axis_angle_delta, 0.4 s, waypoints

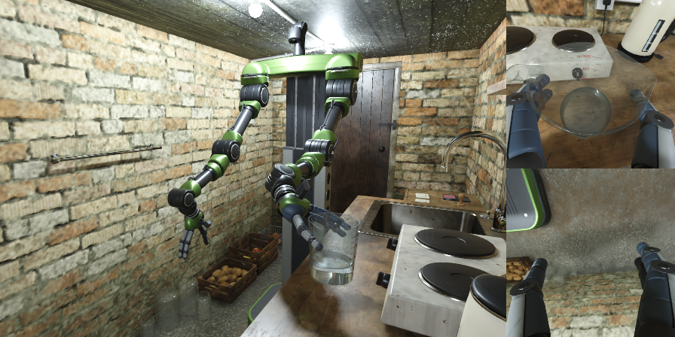R 601 -221 803, 0 0 -100, 100 0 0, 126, tips 0 -75 146, 12 74 147, -12 74 147. L 827 379 1042, 19 87 -45, 98 -21 0, 117, tips 0 68 147, 12 -67 148, -12 -65 147. Camera 1546 558 1326, -87 -47 -16, -47 88 -1

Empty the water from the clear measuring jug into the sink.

right position: 0.0 0.0 0.0; rotation: 0.16 -0.99 0.01 0.1
left position: -9.4 -0.5 1.4; rotation: 0.02 0.15 0.99 12.5; gripper: 10.2; thumb: 0.0 -3.0 0.4; index: 0.0 2.0 0.4; middle: 0.0 2.4 0.3
